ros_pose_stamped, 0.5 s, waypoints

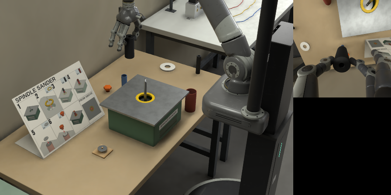R 679 -95 1060, 0 -1 -100, 23 97 -1, 42, tips 0 -34 175, 30 95 176, 0 31 177, -30 95 176. Base. Camera -483 1661 2119, 43 -71 -56, -86 -52 0
pose: {position: {x: 0.6786, y: -0.0952, z: 1.0601}, orientation: {x: 0.118, y: 0.993, z: -0.004, w: 0.001}}
gripper: {position: 0.0419}
thumb: {thumb_x: 0.0000, thumb_y: -0.0345, thumb_z: 0.1754}
index: {index_x: 0.0303, index_y: 0.0950, index_z: 0.1765}
middle: {middle_x: 0.0000, middle_y: 0.0307, middle_z: 0.1773}
ring: {ring_x: -0.0303, ring_y: 0.0952, ring_z: 0.1762}
base: {forward: 0.0000, left: 0.0000, turn_left: 0.000}

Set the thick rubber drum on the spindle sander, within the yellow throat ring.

pose: {position: {x: 0.5354, y: 0.0311, z: 1.1197}, orientation: {x: 0.118, y: 0.993, z: -0.003, w: -0.005}}
gripper: {position: 0.0275}
thumb: {thumb_x: 0.0000, thumb_y: -0.0154, thumb_z: 0.1694}
index: {index_x: 0.0303, index_y: 0.0949, index_z: 0.1766}
middle: {middle_x: 0.0000, middle_y: 0.0017, middle_z: 0.1673}
ring: {ring_x: -0.0303, ring_y: 0.0948, ring_z: 0.1764}
base: {forward: 0.0002, left: 0.0000, turn_left: 0.000}
